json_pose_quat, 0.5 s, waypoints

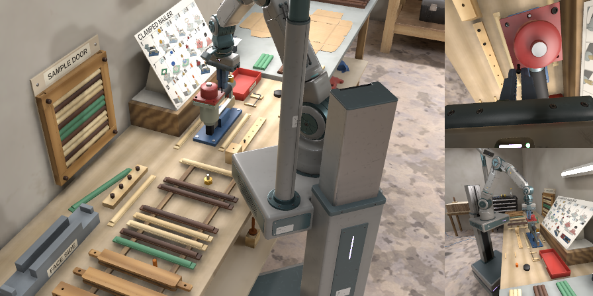R 498 140 207, 0 0 -100, 78 62 0, 7. Base. Camera -1114 654 1179, 77 -24 -59, -31 -95 -1
{"arm": {"position": [0.498, 0.140, 0.207], "rotation": [0.001, 0.434, 0.901, 0.000], "gripper": 0.007}, "base": [0.000, 0.000, 0.000]}

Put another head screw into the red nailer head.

{"arm": {"position": [0.498, 0.140, 0.204], "rotation": [0.001, 0.438, 0.899, 0.000], "gripper": 0.000}}
